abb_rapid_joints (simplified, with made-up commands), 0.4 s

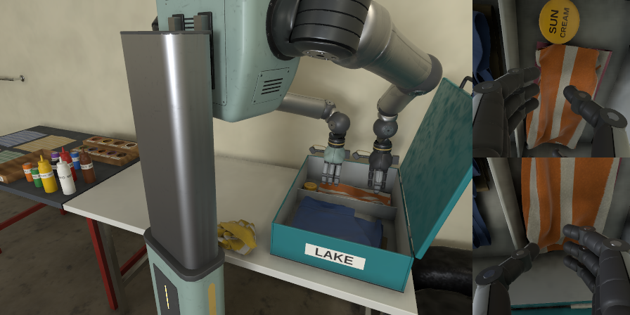R joints 72 15 -108 49 -62 -2 104, 626 -187 100, 3 -5 -100, 92 39 1, 30, tips 0 -24 145, 23 23 146, 0 23 146, -23 23 147. L joints 46 -7 -44 41 -68 -64 -53, 563 -34 98, 3 2 -100, 92 39 4, 30, tips 0 25 145, 23 -23 147, 0 -23 147, -23 -23 147. Torso joints 922. Base. Camera -406 -522 648, 62 67 -41, 73 -68 -1
T_ROB_R: MoveAbsJ [72.5,14.9,-108.1,49.0,-61.9,-2.0,104.0], v10, fine, tool0;
T_ROB_R: g_MoveTo 29.6;
T_ROB_R: Set_thumb [0.0,-24.1,144.8];
T_ROB_R: Set_index [23.0,23.1,146.4];
T_ROB_R: Set_middle [0.0,23.2,146.4];
T_ROB_R: Set_ring [-23.0,22.6,146.6];
T_ROB_L: MoveAbsJ [45.8,-7.1,-43.9,41.5,-68.4,-64.5,-52.7], v10, fine, tool0;
T_ROB_L: g_MoveTo 29.7;
T_ROB_L: Set_thumb [0.0,24.9,145.2];
T_ROB_L: Set_index [23.0,-22.7,146.8];
T_ROB_L: Set_middle [0.0,-22.6,146.9];
T_ROB_L: Set_ring [-23.0,-22.9,146.9];
Set_torso [922.0];
Set_base [0.0,0.0,0.0];

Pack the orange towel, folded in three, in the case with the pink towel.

T_ROB_R: MoveAbsJ [71.8,14.3,-108.3,47.7,-61.3,-1.9,103.5], v20, fine, tool0;
T_ROB_R: g_MoveTo 30.1;
T_ROB_R: Set_thumb [0.0,-24.1,144.6];
T_ROB_R: Set_index [23.0,23.3,146.5];
T_ROB_R: Set_middle [0.0,23.4,146.5];
T_ROB_R: Set_ring [-23.0,22.8,146.7];
T_ROB_L: MoveAbsJ [45.8,-7.1,-44.8,40.5,-66.5,-63.4,-54.2], v20, fine, tool0;
T_ROB_L: g_MoveTo 29.5;
T_ROB_L: Set_thumb [0.0,25.0,145.2];
T_ROB_L: Set_index [23.0,-22.5,146.7];
T_ROB_L: Set_middle [0.0,-22.7,146.9];
T_ROB_L: Set_ring [-23.0,-23.1,146.9];
Set_base [-0.1,-0.1,0.0];
